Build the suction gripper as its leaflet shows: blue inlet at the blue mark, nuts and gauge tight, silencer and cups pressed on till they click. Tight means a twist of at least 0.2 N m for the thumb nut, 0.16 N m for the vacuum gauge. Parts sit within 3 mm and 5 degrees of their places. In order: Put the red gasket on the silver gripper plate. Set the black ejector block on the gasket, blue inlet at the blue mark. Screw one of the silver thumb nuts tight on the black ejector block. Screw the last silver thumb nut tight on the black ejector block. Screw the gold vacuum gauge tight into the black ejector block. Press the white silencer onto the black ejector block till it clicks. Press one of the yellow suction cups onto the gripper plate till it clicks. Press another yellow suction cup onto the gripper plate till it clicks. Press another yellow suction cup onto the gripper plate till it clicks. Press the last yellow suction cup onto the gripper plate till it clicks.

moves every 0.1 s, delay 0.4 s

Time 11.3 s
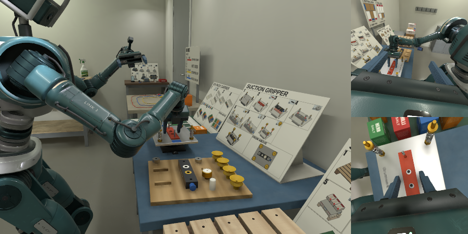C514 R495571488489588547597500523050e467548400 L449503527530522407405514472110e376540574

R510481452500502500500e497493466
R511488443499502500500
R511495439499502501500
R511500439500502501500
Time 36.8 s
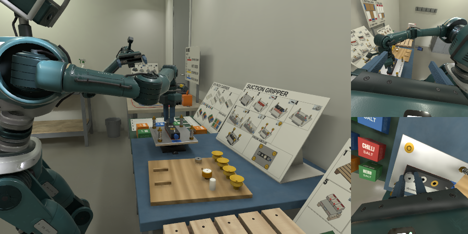C514 R492565501500600501557501418024e477520428 L449503527530522407405514472110e376540574

R500500500499557500500
R500500500500557500500
R500500500500558500500
R500500500500558500500
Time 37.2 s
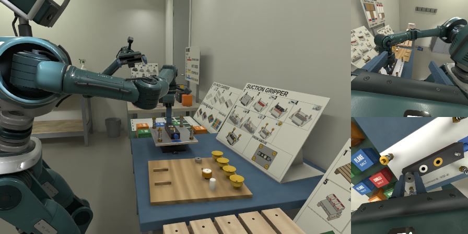C514 R492565501501600501476501403024e476522428 L449503527530522407405514472110e376540574

R500500500500557500500
R500500500500545500500
R500500500500522500500
R500500500500506500500
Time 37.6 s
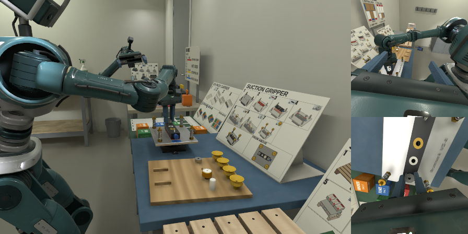C514 R492565501501600501412501453024e475525429 L449503527530522407405514472110e376540574

hold
hold
R500500500500499500515
R500500500500500500510
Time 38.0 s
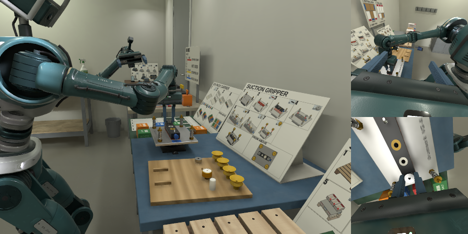C514 R492565501501600500400501492024e475526429 L449503527530522407405514472110e376540574

hold
hold
R500500500500487500500
R500500500500464500500
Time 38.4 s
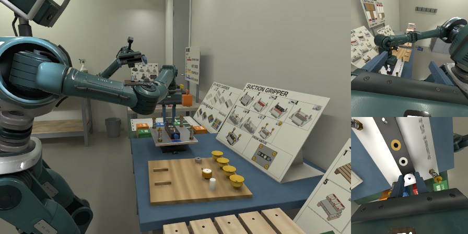C514 R492565501501600500400501492034e475526429 L449503527530522407405514472110e376540574

R500500500500448500500
R500499500500444500500
R500499500500443500500
R500500500500442500500
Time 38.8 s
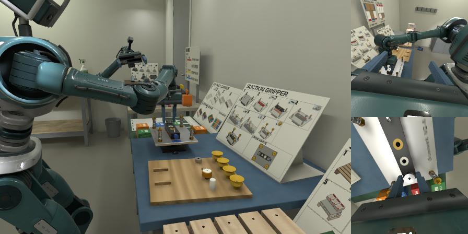C514 R492565501501600501405501469034e475525429 L449503527530522407405514472110e376540574

R500500500500443500500
R500500500500443500500
R500500500500443500500e501497500
R500500500500443501500
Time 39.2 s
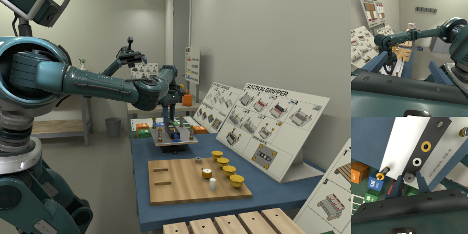C514 R492565501501600501460501409034e476522428 L449503527530522407405514472110e376540574

R500500500500442501500
R500500500500442500500
R500500500501443500500
R500500500500443500500
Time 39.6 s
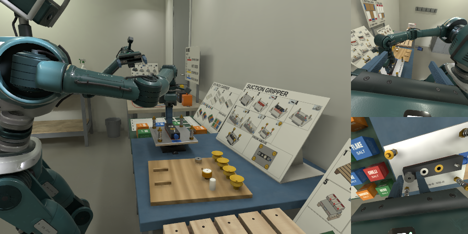C514 R492565501500600500541500409034e477520428 L449503527530522407405514472110e376540574

R501500500500443500500
R500500500500443501500
R500500500500442501500
R500499500500443500500
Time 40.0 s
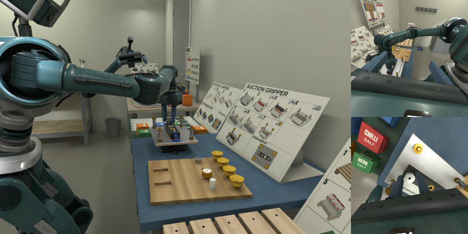C514 R492565501501600500596500471034e477518428 L449503527530522407405514472110e376540574

R500500500500443500500
R500500500500443500500
R501500500500443501500
R500500500500443501500
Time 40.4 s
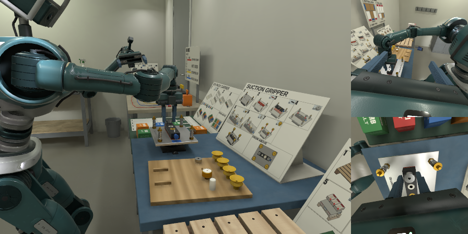C514 R492565501500600500585500552034e478516428 L449503527530522407405514472110e376540574

R500500500500443500500
R500500500500443500500
R500500500500443500500
R500500500500442501500
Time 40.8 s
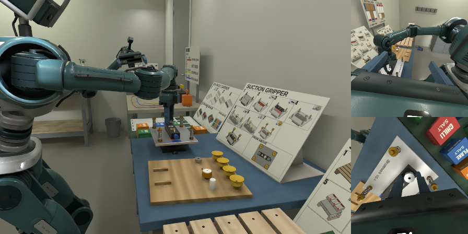C514 R492565501500600499517500598034e478514428 L449503527530522407405514472110e376540574

R500500500500455501486
R500500500500478500500
hold
hold
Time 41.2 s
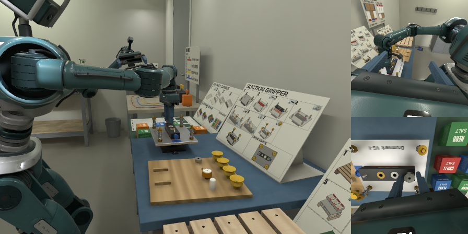C514 R492565501501600500438501578034e478512428 L449503527530522407405514472110e376540574

R500500500500513500500
R500500500500535500494
R500500500500551500500
R500500500500557500500e499507500
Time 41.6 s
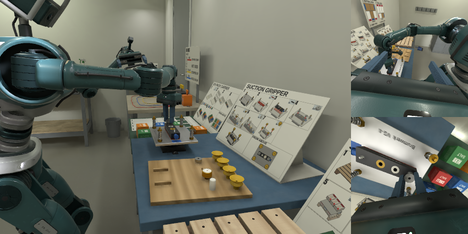C514 R492565501501600500424501565025e478512428 L449503527530522407405514472110e376540574

R500500500500557500500
R500500500500557500500
R500500500500557500500
R500500500499558500500
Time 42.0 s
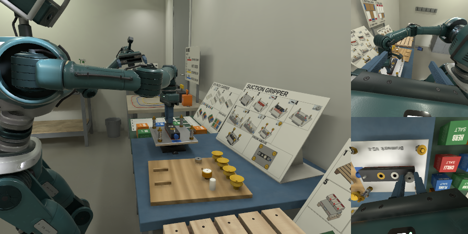C514 R492565501500600500479500598024e478514428 L449503527530522407405514472110e376540574

R500500500499558500500
R500500500499558499500
R500500500500557499500
R500500500500557500500
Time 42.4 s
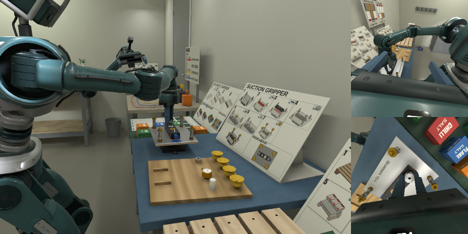C514 R492565501500600500559500581024e478515428 L449503527530522407405514472110e376540574

R500500500500557500500
R500500500500557500500
R500500500500558500500
R500500500500558500500
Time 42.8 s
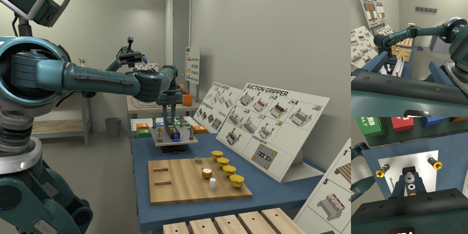C514 R492565501500600500600500509024e477517428 L449503527530522407405514472110e376540574

R500500500499558499500e498507501
R500500500499557499500
R500500500500557500500
R500500500500557500500
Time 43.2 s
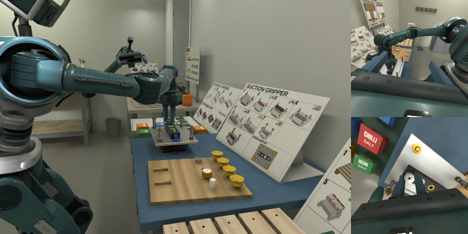C514 R492565501500600501573501432024e477518427 L449503527530522407405514472110e376540574

R500500500500557500500
R500500500500557500500
R500500500499558500500
R500500500499557500500
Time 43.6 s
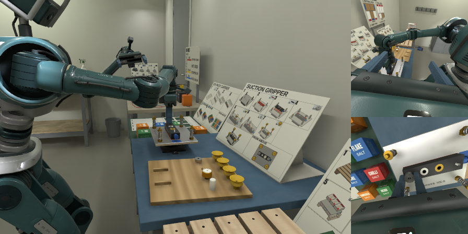C514 R492565501501600501497501400024e476521428 L449503527530522407405514472110e376540574

R500500500500557500500e497509503
R500500500500558500500
R500500500500544500500
R500500500500522500500
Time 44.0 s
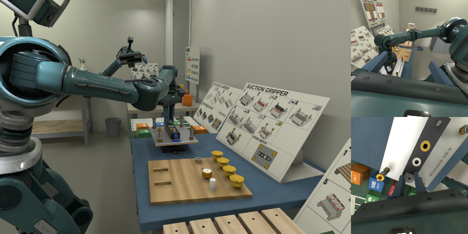C514 R492565501501600501424501435024e476524429 L449503527530522407405514472110e376540574

hold
R500500500500501500500
hold
hold
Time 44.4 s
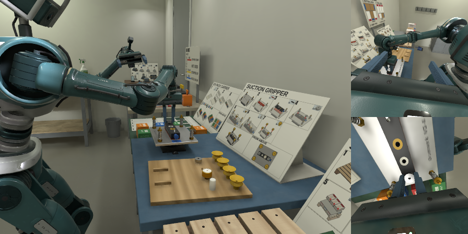C514 R492565501501600501400501491024e475526429 L449503527530522407405514472110e376540574

R500500500500500500515
R500500500500500500510
hold
hold
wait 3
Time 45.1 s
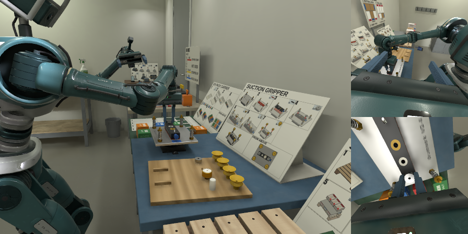C514 R492565501501600501400501492024e475526429 L449503527530522407405514472110e376540574

hold
R500500500500487500500
R500500500500465500500
R500500500500449500500
R500499500500443500500
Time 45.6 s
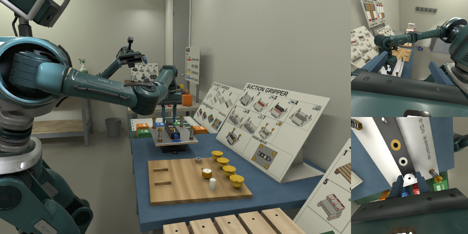C514 R492565501501600501400501492034e475526429 L449503527530522407405514472110e376540574

R500499500500443500500
R500500500500443500500
R500500500500442500500
R500500500500443500500
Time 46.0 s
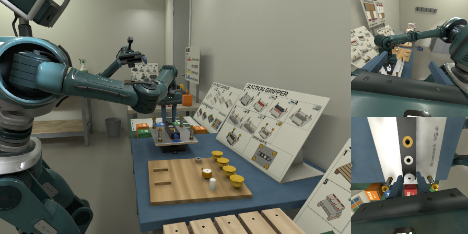C514 R492565501501600500419501442034e476524429 L449503527530522407405514472110e376540574

R500500500500443500500
R500500500500442501500
R500500500500443501500
R500500500500443500500
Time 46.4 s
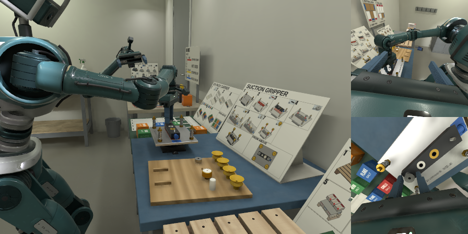C514 R492565501501600501490501401034e477521428 L449503527530522407405514472110e376540574

R501500500501443500500
R501500500500443500500
R500500500500443500500
R499500500500443501500
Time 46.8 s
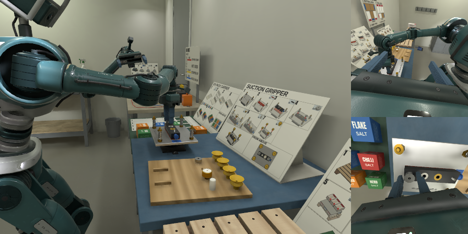C514 R492565501500600500568500426034e477518428 L449503527530522407405514472110e376540574

R500499499500443501500
R500500500500442500500
R500500500500442500500
R500500500500443501500
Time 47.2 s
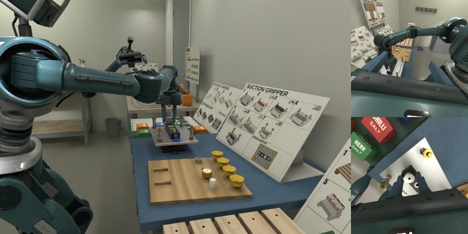C514 R492565502500600500600500502034e478516428 L449503527530522407405514472110e376540574

R501500500500443501500
R500500500500443500500
R500500500500442500500
R500500500500443500500
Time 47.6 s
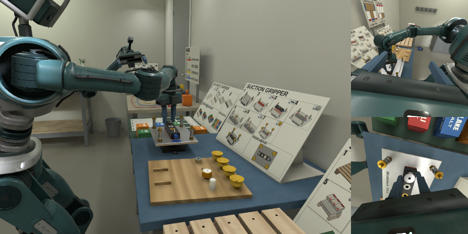C514 R492565501500600500565500576034e478514428 L449503527530522407405514472110e376540574

R500500500500443501500
R500500500500443501500
R500500500500455500486
R500500500500478500500
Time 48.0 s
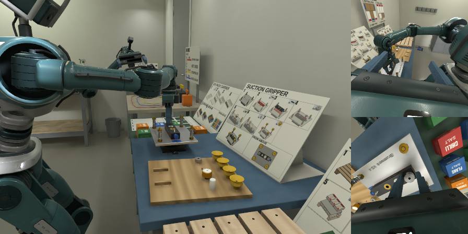C514 R492565501501600499486501599034e478513428 L449503527530522407405514472110e376540574

R500500500500494500500
hold
R500500500500513500500
R500500500500535500494
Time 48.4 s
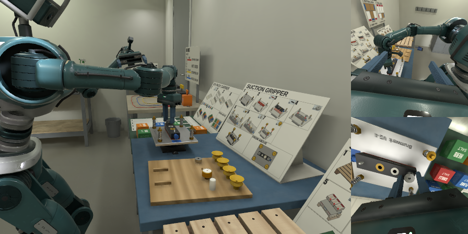C514 R492565501501600500425501566026e478512428 L449503527530522407405514472110e376540574

R500500500500551500500e499507500
R500500500500557500500
R500500500500558499500
R500500500500557499500
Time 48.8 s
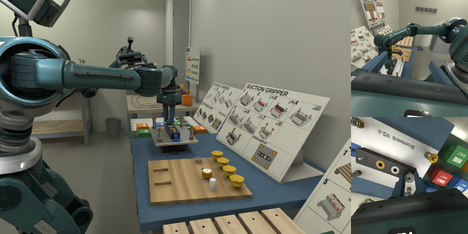C514 R492565501501600500433501575024e478512428 L449503527530522407405514472110e376540574

R500500500500557500500
R500500500500557500500
R500500500500557500500
R500500500500557500500
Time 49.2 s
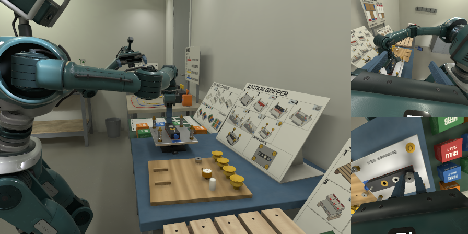C514 R492565501501600500510500599024e478515428 L449503527530522407405514472110e376540574

R500500500500557500500
R500500500500557500500
R500500500499557500500
R500500500499558500500
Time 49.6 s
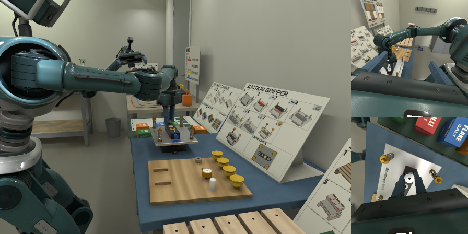C514 R492565501500600500581500558024e478516428 L449503527530522407405514472110e376540574

R500500500500557499500
R500500500500557499500
R500500500500557500500e498509500
R500500500499558500500
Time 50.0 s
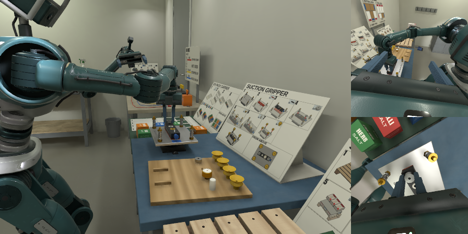C514 R492565501500600500598500478024e477518428 L449503527530522407405514472110e376540574

R500500500499557500500
R500500500500558500500
R500500500500557499500
R500500500499558500500
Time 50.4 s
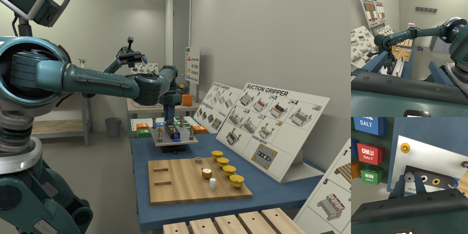C514 R492565501500600501549501413024e477521428 L449503527530522407405514472110e376540574

R500500500500558500500
R500500500500558500500
R500500500499557500500
R500500500499557500500
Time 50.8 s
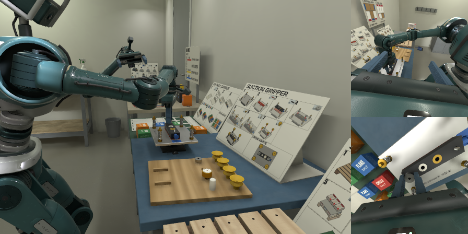C514 R492565501501600501467501406024e476523428 L449503527530522407405514472110e376540574

R500500500500545500500
R500500500500522500500
hold
hold
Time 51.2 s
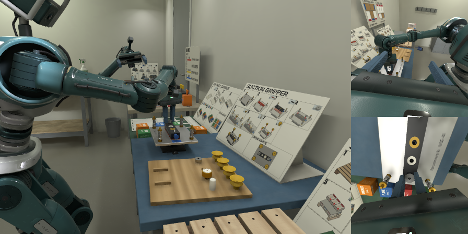C514 R492565501501600500407501463024e475525429 L449503527530522407405514472110e376540574

R500500500500500500514
R500500500500500500510
hold
hold
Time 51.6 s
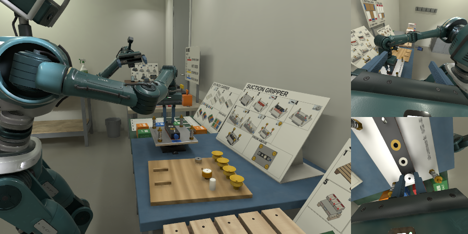C514 R492565501501600500400501492024e475526429 L449503527530522407405514472110e376540574

R500500500500496500500
R500500500500476500500
R500500500500454500500
R500500500500443500500
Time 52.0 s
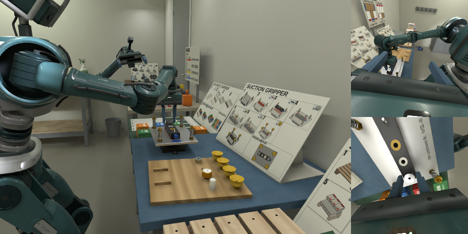C514 R492565501501600500400501492034e475526429 L449503527530522407405514472110e376540574

R500499500500441500500
R500500500500441500500
R500500500500441500500
R500500500500440501500
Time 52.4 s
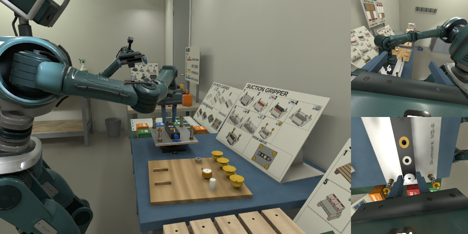C514 R492565501501600500414501449034e476524429 L449503527530522407405514472110e376540574

R500500500500440501500
R500500500501441500500
R500500500501441500500
R500500500500440500500
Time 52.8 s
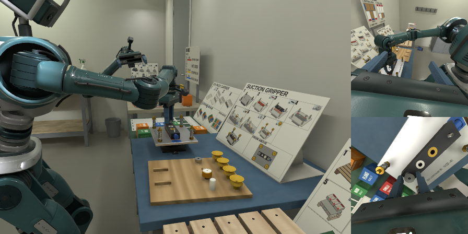C514 R492565501501600500483501401034e477521428 L449503527530522407405514472110e376540574

R501500500500441500500
R500499500500441500500
R500500500500441500500
R500500500500440500500e500500501
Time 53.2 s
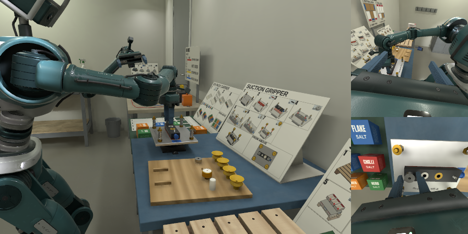C514 R492565501500600501565500424034e477518428 L449503527530522407405514472110e376540574

R500500500500441501500
R500500500500441501500
R501499500500445500485
R500500499500465500500
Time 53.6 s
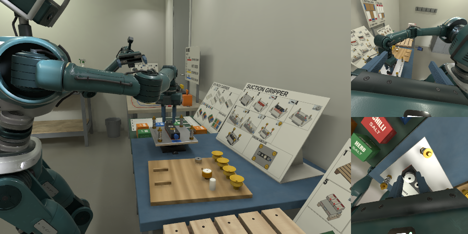C514 R492565501501600500600499501034e477517428 L449503527530522407405514472110e376540574

R500500500500487500500
hold
R500500500500504500500
R500500500500524500493
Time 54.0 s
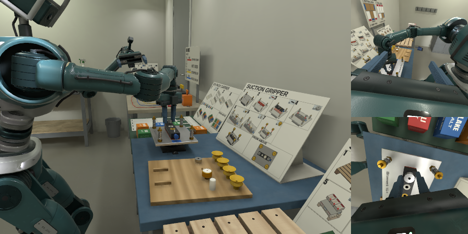C514 R492565501500600500568500573025e478515428 L449503527530522407405514472110e376540574

R500500500500545500500
R500500500500555500504
R500500500500558500500
R500500500500558500500
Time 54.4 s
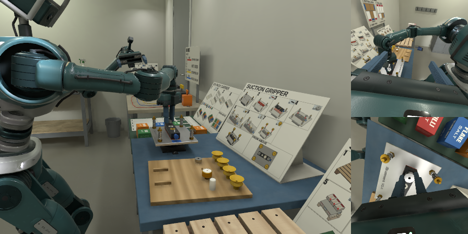C514 R492565501500600500569500572024e478516428 L449503527530522407405514472110e376540574

R500500500500558500500
R500500500500558500500
R500500500500558500500
R500500500499557500500
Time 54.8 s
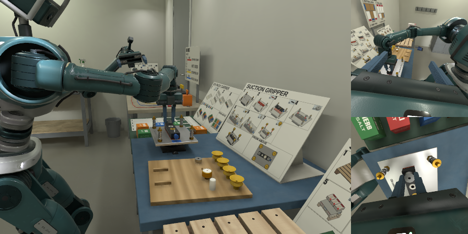C514 R492565501500600500600500501024e477517427 L449503527530522407405514472110e376540574

R500500500499557500500
R500500500499557499500e498507503
R500500500499558499500
R500500500500558500500
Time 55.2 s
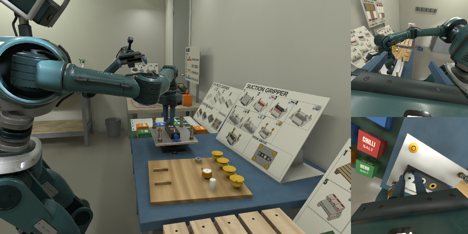C514 R492565501500600501566501425024e477519427 L449503527530522407405514472110e376540574

R500500500500557500500
R500500500500557500500
R500501500500558500500
R500501500499558500500
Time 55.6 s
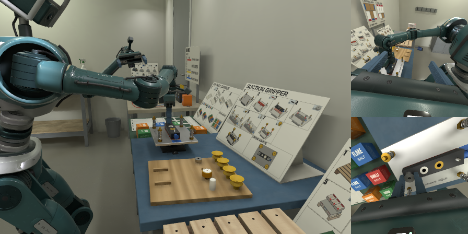C514 R492565501501600501488501401024e476522428 L449503527530522407405514472110e376540574

R500501500499555500500
R500501500500535500500
R500500499500514500490
R500500499500503500490
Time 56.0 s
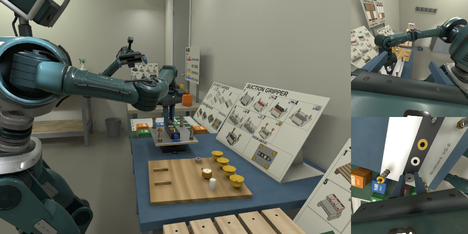C514 R492565501501600501418501443024e476524429 L449503527530522407405514472110e376540574

R500500499500501500490
hold
hold
R500500499500500500514
